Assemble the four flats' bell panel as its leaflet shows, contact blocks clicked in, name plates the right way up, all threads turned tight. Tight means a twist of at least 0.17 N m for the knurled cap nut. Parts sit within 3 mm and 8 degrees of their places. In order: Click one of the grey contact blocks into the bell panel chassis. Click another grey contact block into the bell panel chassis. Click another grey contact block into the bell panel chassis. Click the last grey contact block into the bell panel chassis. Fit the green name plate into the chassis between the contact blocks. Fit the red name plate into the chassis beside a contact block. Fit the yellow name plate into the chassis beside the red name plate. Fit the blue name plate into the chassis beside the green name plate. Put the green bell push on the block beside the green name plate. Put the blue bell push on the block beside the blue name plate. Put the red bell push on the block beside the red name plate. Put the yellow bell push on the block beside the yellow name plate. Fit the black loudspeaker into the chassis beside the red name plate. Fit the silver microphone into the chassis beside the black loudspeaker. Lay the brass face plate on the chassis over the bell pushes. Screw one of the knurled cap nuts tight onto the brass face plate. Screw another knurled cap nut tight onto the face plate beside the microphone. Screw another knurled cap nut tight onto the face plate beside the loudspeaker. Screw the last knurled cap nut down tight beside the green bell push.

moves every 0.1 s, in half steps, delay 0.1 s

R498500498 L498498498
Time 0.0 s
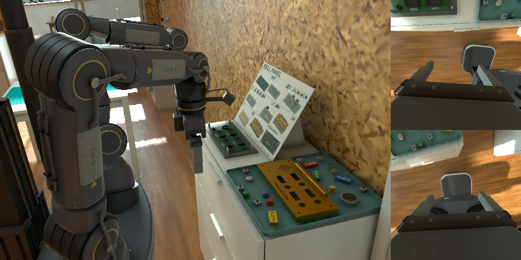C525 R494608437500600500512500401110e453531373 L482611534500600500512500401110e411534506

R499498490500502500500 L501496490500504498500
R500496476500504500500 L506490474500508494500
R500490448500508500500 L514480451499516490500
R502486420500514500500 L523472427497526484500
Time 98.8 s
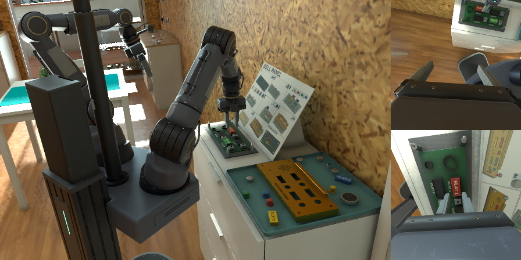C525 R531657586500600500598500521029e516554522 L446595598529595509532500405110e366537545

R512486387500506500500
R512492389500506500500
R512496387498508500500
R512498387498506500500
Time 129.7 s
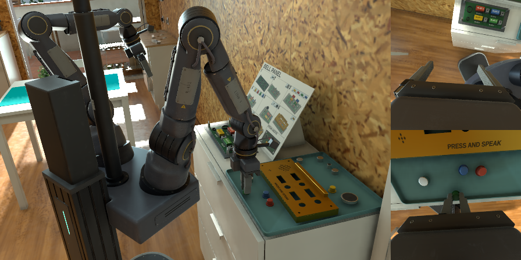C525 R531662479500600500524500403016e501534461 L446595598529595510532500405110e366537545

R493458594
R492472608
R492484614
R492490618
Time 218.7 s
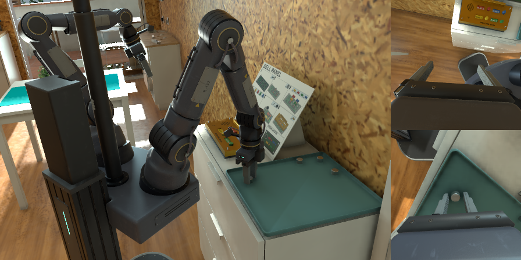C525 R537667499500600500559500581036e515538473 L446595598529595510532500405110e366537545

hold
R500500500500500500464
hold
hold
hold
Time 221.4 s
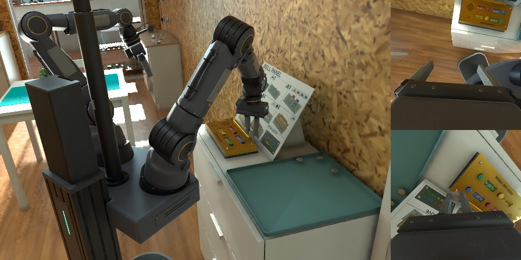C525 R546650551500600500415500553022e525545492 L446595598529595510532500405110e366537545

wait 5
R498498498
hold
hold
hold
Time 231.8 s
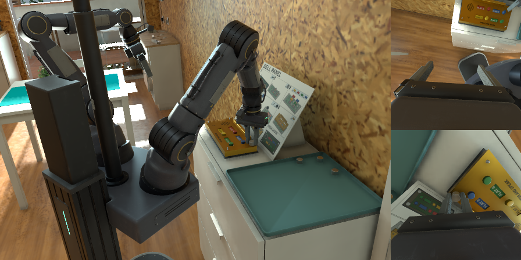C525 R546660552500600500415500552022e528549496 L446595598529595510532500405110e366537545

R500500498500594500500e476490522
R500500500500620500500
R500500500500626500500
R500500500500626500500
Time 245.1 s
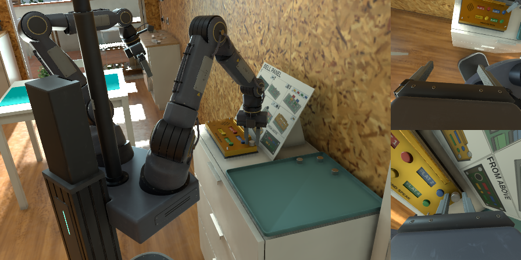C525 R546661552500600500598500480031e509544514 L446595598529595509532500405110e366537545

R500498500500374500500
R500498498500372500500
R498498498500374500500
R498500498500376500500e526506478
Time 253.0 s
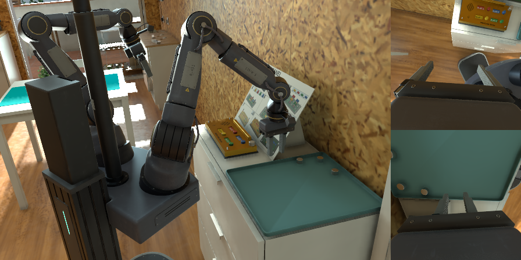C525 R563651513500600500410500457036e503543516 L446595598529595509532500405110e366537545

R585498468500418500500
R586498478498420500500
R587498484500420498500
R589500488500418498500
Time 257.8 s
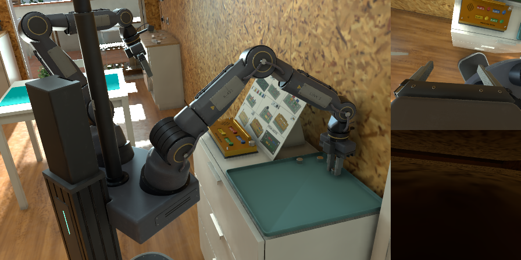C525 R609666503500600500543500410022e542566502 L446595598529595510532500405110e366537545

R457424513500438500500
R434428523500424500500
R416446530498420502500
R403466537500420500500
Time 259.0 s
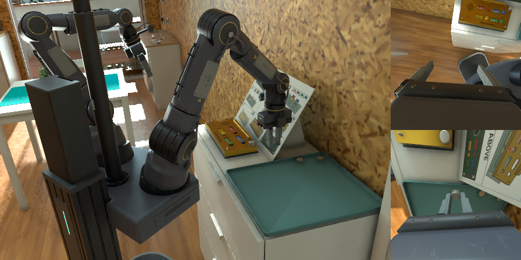C525 R559648525501600500589500545022e514539488 L446595598529595510532500405110e366537545

R421498572500422502500
R424500579500420502500
R430500581500420500500
R436498586502422500500
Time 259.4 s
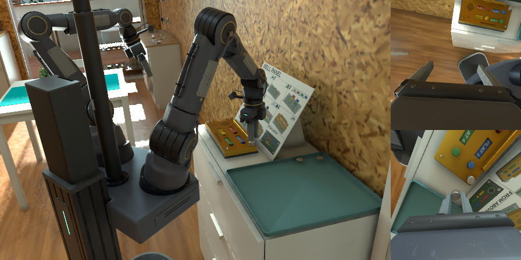C525 R543648541500600499551501586022e512538490 L446595598529595510532500405110e366537545

R437498590502420500500
R441498592500420500500
R445500592500420500500e502520560
R449500593502422502500e502524562
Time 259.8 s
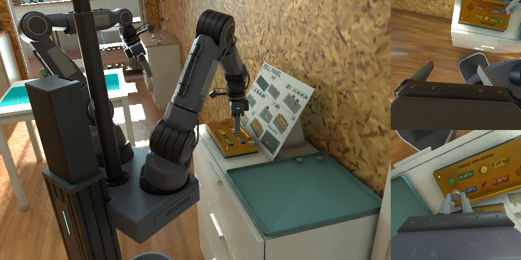C525 R531648559501600499497501600022e513541500 L446595598529595510532500405110e366537545

R451498597502420502500
R453498597500420500500
R455498597500420500500
R455500595502422500500
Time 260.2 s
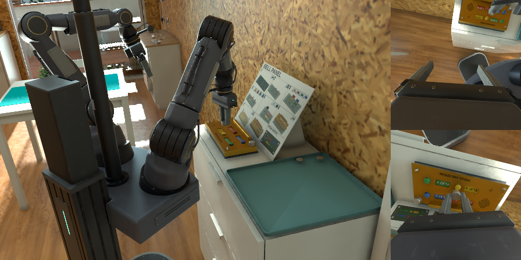C525 R521648580500600499443501582022e513546513 L446595598529595510532500405110e366537545

R455500595502420500500
R453500595502420500500
R455500595502422500500
R462502583500432500500
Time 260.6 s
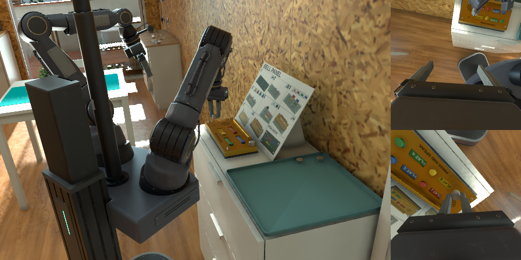C525 R512649600500600499408501538022e513556527 L446595598529595510532500405110e366537545

R467502568500444500500
R475506546502460500500e505546536
R488506523502478500500e523538516
R499504508e522524506
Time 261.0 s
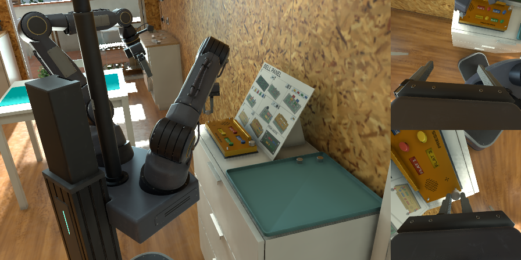C525 R506650612501600500400501503022e512566538 L446595598529595510532500405110e366537545

Re510510503
hold
R498498496500500500500
hold
hold
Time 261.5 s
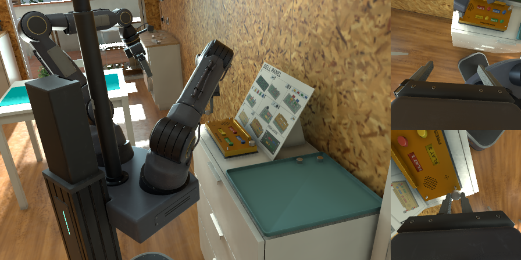C525 R506650613500600500400500501022e515569539 L446595598529595509532500405110e366537545

R502498496
hold
hold
R500498496
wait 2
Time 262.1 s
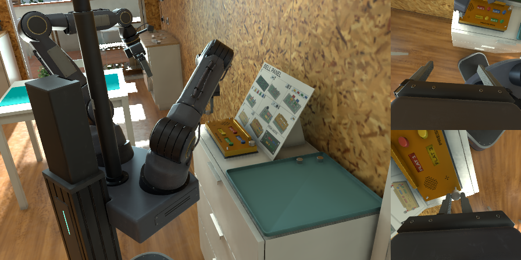C525 R506650613500600500400500501022e515569538 L446595598529595509532500405110e366537545

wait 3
R500510498
R500524498
R500534498
R500534500
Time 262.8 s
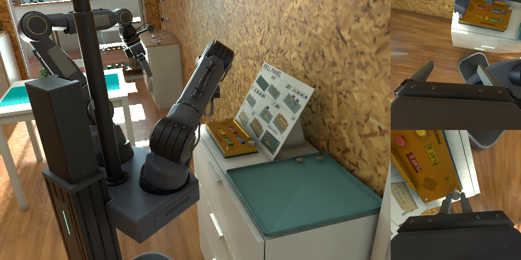C525 R506653613500600499400500501022e515570539 L446595598529595510532500405110e366537545

R500526500
R498516498
R498508498
R500506498
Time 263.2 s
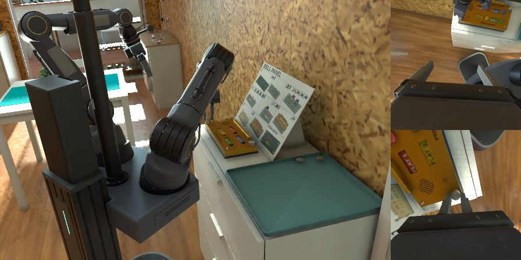C525 R506658613500600500400500501022e516573540 L446595598529595509532500405110e366537545

R500510498
R500510498
hold
hold
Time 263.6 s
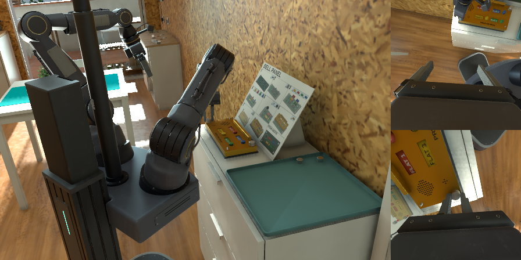C525 R506660613500600499400500501022e516573540 L446595598529595510532500405110e366537545

R500500498502500500510
R500498498502500500509
hold
hold
hold
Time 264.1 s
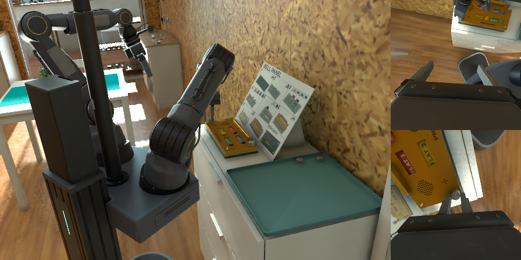C525 R506660613500600500400500501030e516573540 L446595598529595509532500405110e366537545

hold
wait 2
R499498492
R499498490500498500469
R499500490
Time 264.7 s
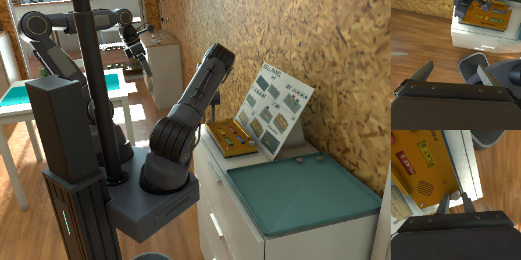C525 R506660612500600500400500501031e516573540 L446595598529595509532500405110e366537545

hold
hold
R500498498
hold
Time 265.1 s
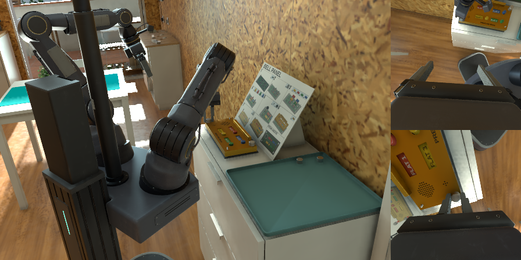C525 R506660612500600500400500501022e516572539 L446595598529595509532500405110e366537545

R498498498500510500500
R498498498500550500500
R498498498500596500500
R498498498500618500500
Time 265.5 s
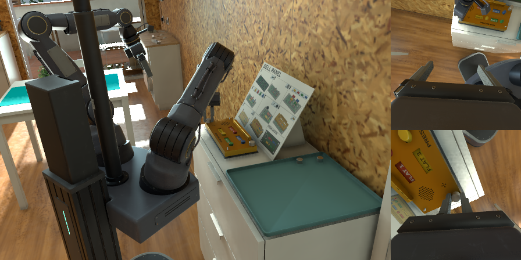C525 R506660612500600500403500524022e516572540 L446595598529595509532500405110e366537545

R498498498500624500500
R498498498500626500500
R498498498500624500500
R498498498500624500500
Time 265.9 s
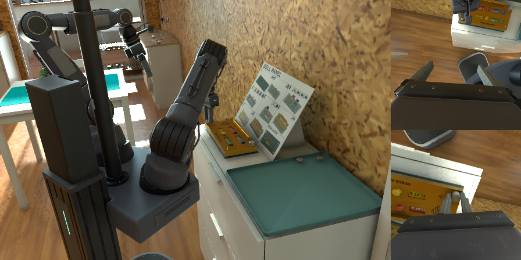C525 R506660612500600500456500590022e510569540 L446595598529595510532500405110e366537545

R498498498500628500500
R498498500500628500500
R498498500500628500500
R498498500502626498500
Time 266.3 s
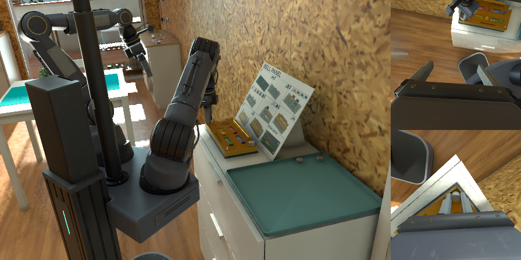C525 R506660611500600499542501591022e505566542 L446595598529595510532500405110e366537545

R498498500500628498500e457494509
R498498500500628500500
R498498500502624500500
R498498500502626500500
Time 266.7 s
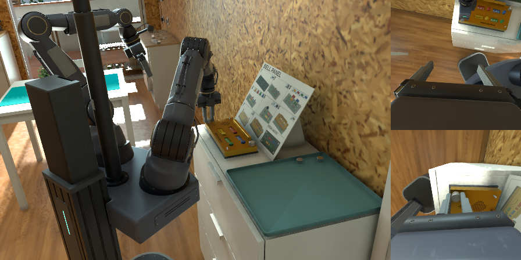C525 R506660611500600499597500523022e497565543 L446595598529595510532500405110e366537545

R498498500502626500500
R498498500500626500500
R498498500500626500500
R500498500500628498500
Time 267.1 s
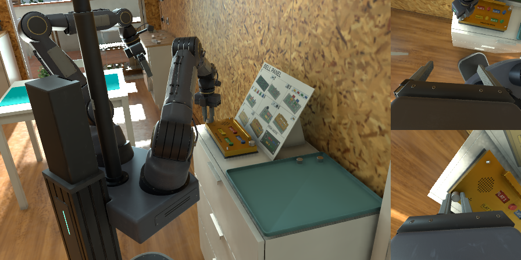C525 R506660611500600499579500439022e490564544 L446595598529595510532500405110e366537545

R500498500500624498500e455508511
R500498500500626498500
R500498500500626498500
R500500500500626498500
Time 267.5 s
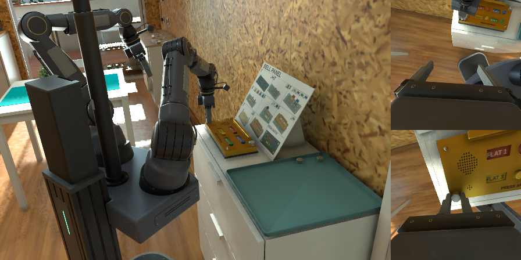C525 R506660611500600499503499400022e482565546 L446595598529595510532500405110e366537545

R500500500502628498500
R500500498502626500500
R500500498502624500500
R500500498500624500500
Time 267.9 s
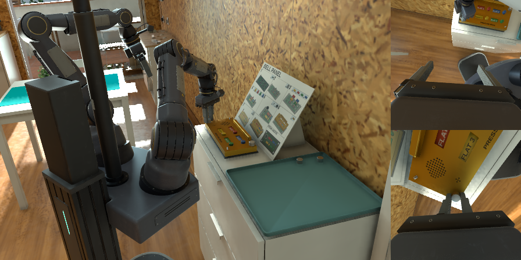C525 R506660612500600500423500436022e475568548 L446595598529595510532500405110e366537545

R500500498500626500500
R498500498500626498500
R498500498500616498510e467522510
R498498498500578500509
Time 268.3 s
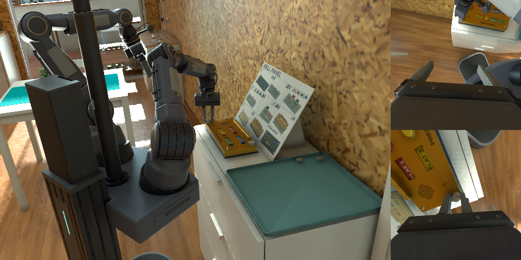C525 R506660612500600500404500529022e467572550 L446595598529595509532500405110e366537545

hold
hold
hold
hold
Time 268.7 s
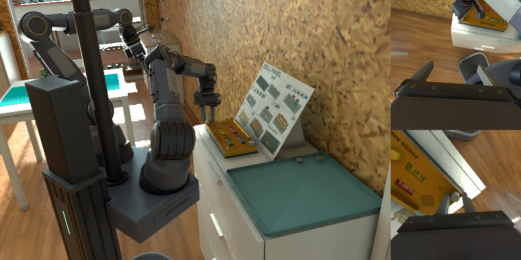C525 R505660612500600500409500541031e466573550 L446595598529595509532500405110e366537545

R502498498500500500500
hold
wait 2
R500500496500450500500
R500500496500400500500
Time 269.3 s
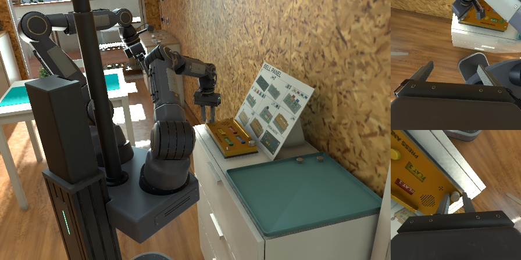C525 R506660612500600500409500541031e467573550 L446595598529595509532500405110e366537545

R500498498500376500500
R500498498500374500500e525486494
R500498498500376500500
R500498496500374500500
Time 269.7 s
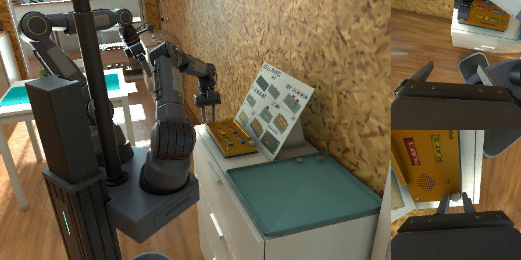C525 R506660612500600500406500466031e471570549 L446595598529595509532500405110e366537545

R500498498500374500500
R500498498500372502500
R500498498500376502500
R502498498500376500500
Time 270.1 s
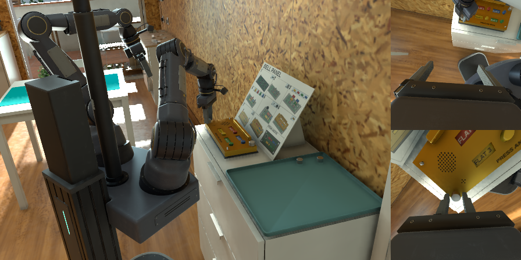C525 R506660612500600500468500405031e478567547 L446595598529595509532500405110e366537545

R500498496500374500500
R500498498500374500500
R500498498500372500500e533496492
R500498498500374500500
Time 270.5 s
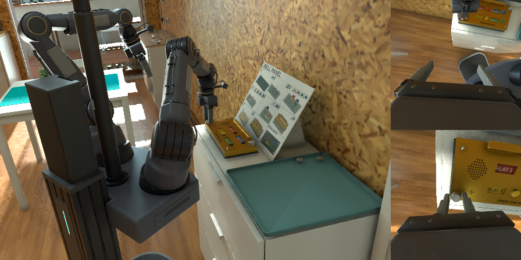C525 R506660612500600500553500415031e486565545 L446595598529595509532500405110e366537545

R500498496500374502500
R500498498500372502500
R500500498500374500500
R500498498500374500500
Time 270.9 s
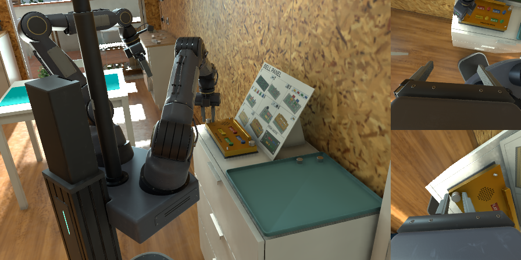C525 R506660612500600500599500489031e494564544 L446595598529595509532500405110e366537545

R500498496500376500500
R500498498500372500500
R498500498500374500500
R500500498500376500500e526508496
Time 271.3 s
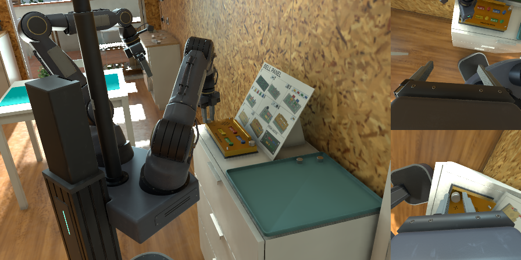C525 R506660612500600500570500571031e501565542 L446595598529595509532500405110e366537545

R500498496500374500500
R500498496500374500500
R500498498500372500500
R500500498500374500500
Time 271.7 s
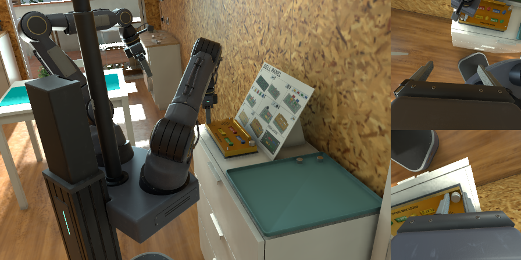C525 R506660612500600500490500599031e507567541 L446595598529595509532500405110e366537545

R500498498500374500500
R500498498500372502500
R500498498500376502500
R500500498500382500469
